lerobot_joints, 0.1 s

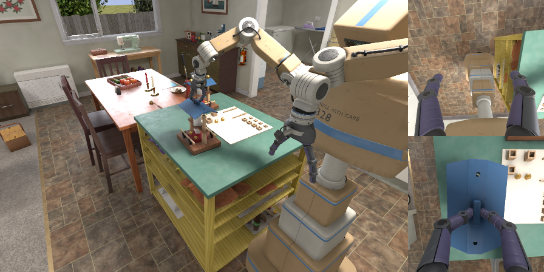R joints -26 135 -10 85 -55 29 -73, 322 -656 273, -2 -26 -97, -100 3 1, 7, tips 0 -11 146, 0 13 146. L joints 140 -12 -131 75 -49 59 -89, 408 41 344, 0 0 -100, 0 -100 0, 126, tips 0 75 146, 0 -74 147. Torso joints 568. Base. Camera 892 342 768, -44 -72 -53, -85 53 -2
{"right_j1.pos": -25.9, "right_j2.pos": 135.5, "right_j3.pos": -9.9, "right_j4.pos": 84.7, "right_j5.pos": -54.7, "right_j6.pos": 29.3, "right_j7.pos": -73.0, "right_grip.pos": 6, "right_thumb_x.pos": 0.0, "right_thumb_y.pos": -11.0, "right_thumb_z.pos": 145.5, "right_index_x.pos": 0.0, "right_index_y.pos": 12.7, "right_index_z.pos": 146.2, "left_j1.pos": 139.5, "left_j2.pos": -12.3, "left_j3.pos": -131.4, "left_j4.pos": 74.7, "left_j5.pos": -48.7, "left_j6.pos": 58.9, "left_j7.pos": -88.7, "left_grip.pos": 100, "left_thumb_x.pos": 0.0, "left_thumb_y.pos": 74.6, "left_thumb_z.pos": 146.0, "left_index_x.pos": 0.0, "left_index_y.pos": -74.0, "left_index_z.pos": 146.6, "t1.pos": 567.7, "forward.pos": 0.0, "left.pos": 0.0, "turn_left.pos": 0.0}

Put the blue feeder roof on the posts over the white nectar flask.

{"right_j1.pos": -26.2, "right_j2.pos": 135.0, "right_j3.pos": -9.8, "right_j4.pos": 85.1, "right_j5.pos": -54.3, "right_j6.pos": 28.5, "right_j7.pos": -72.7, "right_grip.pos": 0, "right_thumb_x.pos": 0.0, "right_thumb_y.pos": 5.3, "right_thumb_z.pos": 137.8, "right_index_x.pos": 0.0, "right_index_y.pos": -12.0, "right_index_z.pos": 133.5, "left_j1.pos": 139.5, "left_j2.pos": -12.3, "left_j3.pos": -131.4, "left_j4.pos": 74.7, "left_j5.pos": -48.7, "left_j6.pos": 58.9, "left_j7.pos": -88.7, "left_grip.pos": 100, "left_thumb_x.pos": 0.0, "left_thumb_y.pos": 74.6, "left_thumb_z.pos": 146.0, "left_index_x.pos": 0.0, "left_index_y.pos": -74.0, "left_index_z.pos": 146.6, "t1.pos": 567.7, "forward.pos": 0.0, "left.pos": 0.0, "turn_left.pos": 0.0}
